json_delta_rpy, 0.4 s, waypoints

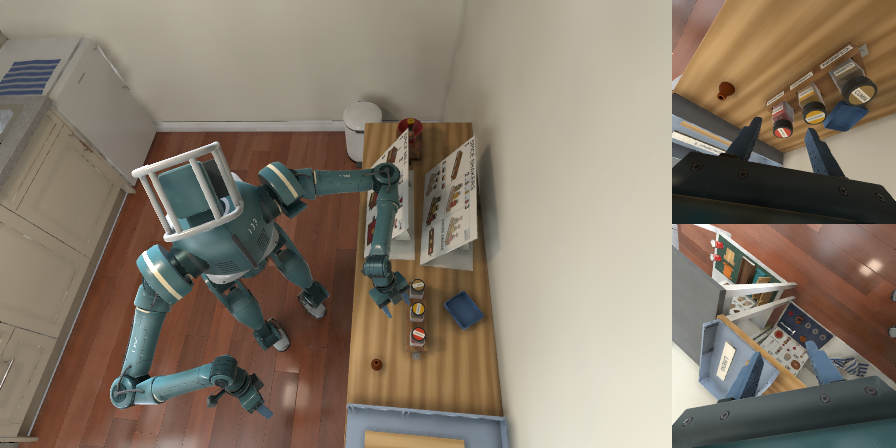R 466 -228 993, 44 0 -90, -90 -2 -44, 60. L 519 261 998, 41 2 -91, 12 99 8, 60. Base. Camera 734 -23 2192, -42 24 -87, 64 76 -10

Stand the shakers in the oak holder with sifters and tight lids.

{"right": {"position": {"x": 0.4, "y": -0.1, "z": -0.3}}, "left": {"position": {"x": -7.2, "y": -1.0, "z": 2.0}, "rotation": {"roll": 1.0, "pitch": -1.1, "yaw": -1.7}}, "base": {"forward": -0.1, "left": 0.1, "turn_left": 0.0}}
